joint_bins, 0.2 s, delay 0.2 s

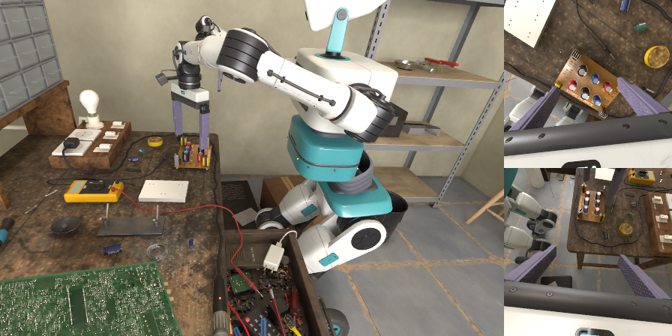R joints 66 65 -38 87 -66 103 -61, 454 -315 167, 2 62 -79, 100 -3 0, 128. L joints 112 3 -109 77 115 -80 109, 470 -27 81, 0 0 -100, 67 -75 0, 120. Torso joints 213. Base. Camera 384 824 486, -12 -85 -51, -99 9 9

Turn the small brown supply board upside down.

128 128 128 128 128 128 128 255 130 122 125 125 132 130 178 239 128 128 128 128
